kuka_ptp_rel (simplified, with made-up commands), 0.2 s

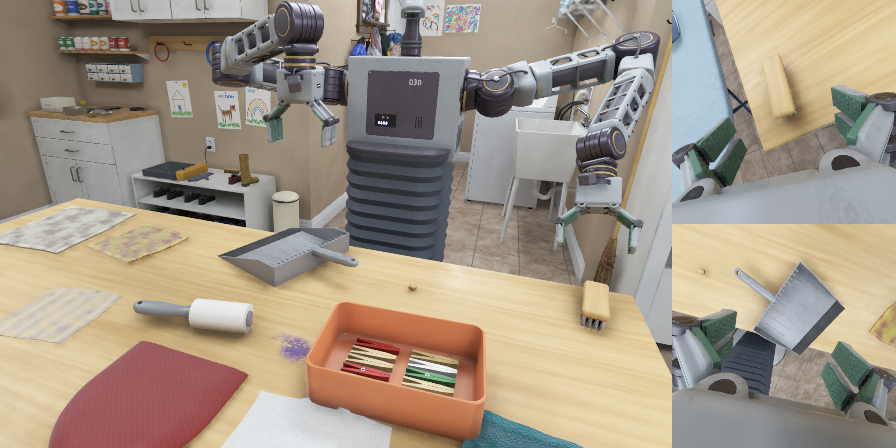R joints 102 33 -84 91 -80 102 -121, 577 -101 283, 0 0 -100, 0 -100 0, 112. L joints 41 115 -64 130 -118 30 29, 466 506 98, 63 3 -78, -16 -97 -17, 112. Torso joints 386. Camera 1381 292 464, -86 -33 -38, -37 93 1

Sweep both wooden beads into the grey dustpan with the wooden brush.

R: GRIP(112.0)
L: PTP_REL {A1 0.04, A2 0.09, A3 -0.21, A4 0.10, A5 -1.28, A6 0.19, A7 0.51}
